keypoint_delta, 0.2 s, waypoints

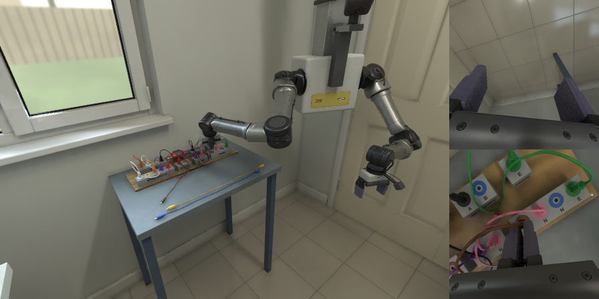R -95 474 1069, -4 85 53, 98 -8 20, 4. L 588 606 784, 0 100 0, -99 0 -15, 94. Base. Camera 1371, -2 43 90, 100 5 0

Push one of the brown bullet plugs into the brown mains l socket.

R499505499505500501496500499 L500500500 B500500500
